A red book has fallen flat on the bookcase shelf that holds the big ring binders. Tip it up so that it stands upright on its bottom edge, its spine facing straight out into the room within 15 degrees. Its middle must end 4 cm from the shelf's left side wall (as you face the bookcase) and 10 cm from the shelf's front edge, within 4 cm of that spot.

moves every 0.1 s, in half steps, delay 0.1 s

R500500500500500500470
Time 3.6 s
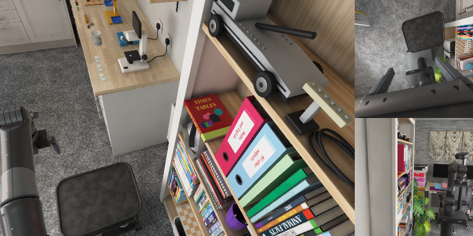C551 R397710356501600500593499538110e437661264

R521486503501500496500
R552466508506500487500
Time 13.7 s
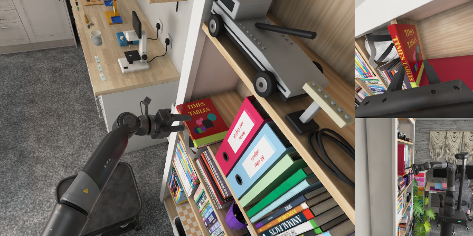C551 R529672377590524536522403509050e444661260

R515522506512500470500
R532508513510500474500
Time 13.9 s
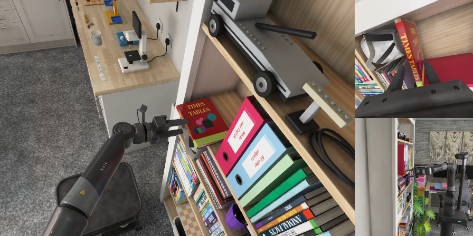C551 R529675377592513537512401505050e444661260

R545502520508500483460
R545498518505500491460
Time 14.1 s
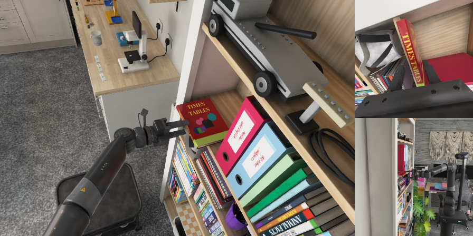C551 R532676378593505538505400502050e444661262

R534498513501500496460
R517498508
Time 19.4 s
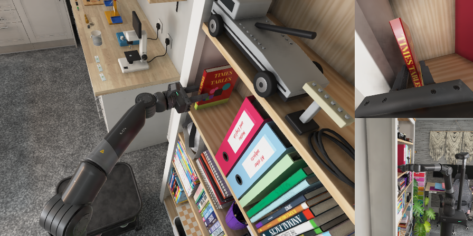C551 R544654404592498539539500408034e447667293

R403498460
R410500463
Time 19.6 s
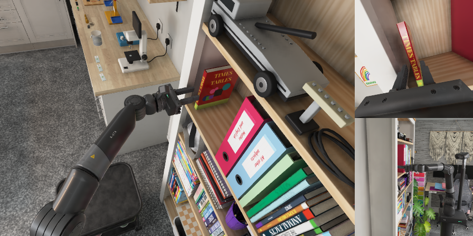C551 R532654399592498539539500408034e444664282

R433500472
R459500482
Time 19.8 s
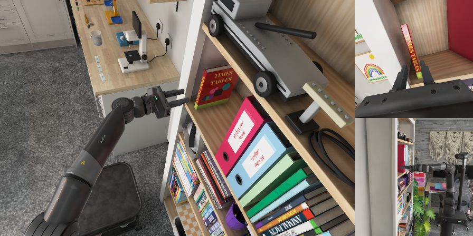C551 R524654396592498539539501408034e443663277

R481502493
hold
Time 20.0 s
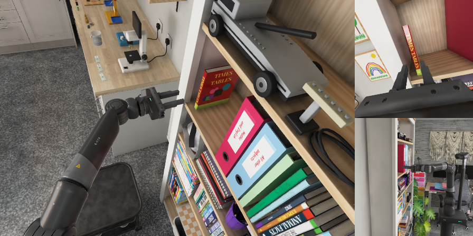C551 R522654395592498539539501408034e442662275

hold
hold
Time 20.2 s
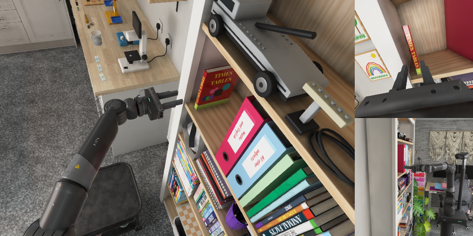C551 R522654395592498539539501408034e442662275

hold
hold
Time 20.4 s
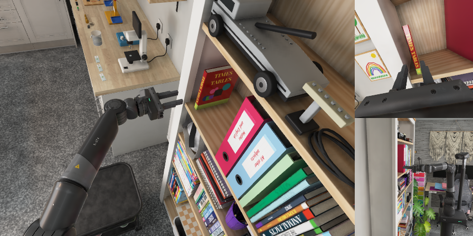C551 R522654395592498539539501408034e442662275

hold
hold
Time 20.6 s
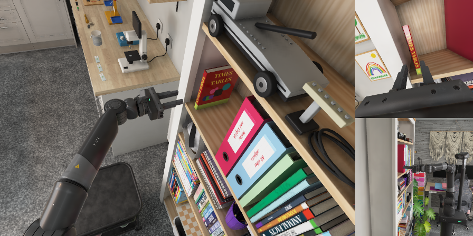C551 R522654395592498539539501408034e442662275

hold
hold
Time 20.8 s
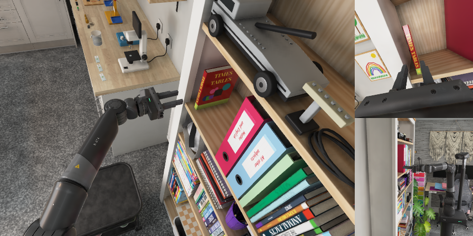C551 R522654395592498539539501408034e442662275

done
